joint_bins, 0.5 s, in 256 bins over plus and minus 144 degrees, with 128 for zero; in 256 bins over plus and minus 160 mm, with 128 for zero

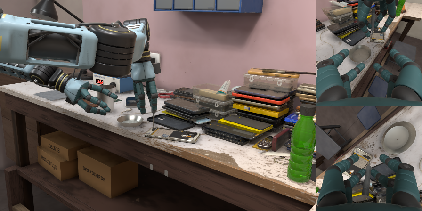R joints 79 28 -77 73 -110 97 166, 576 -180 788, 6 -14 -99, 55 83 -8, 44, tips 19 -30 131, 19 30 131, -19 9 129, -19 -14 131. L joints 61 37 -86 108 -154 25 -48, 514 -62 778, 52 -74 -42, -82 -57 0, 87, tips 19 52 131, 19 -51 131, -19 -18 131, -19 18 131. Torso joints 540. Camera -100 -897 1070, 68 68 -27, 71 -71 1

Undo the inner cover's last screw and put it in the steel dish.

128 128 128 128 128 128 128 100 128 128 128 128 128 128 128 128 128 128 128 128 128 128 128 128 128 128 128 197 128 128 128 128 128 128 128 128 128 128 128 128 128
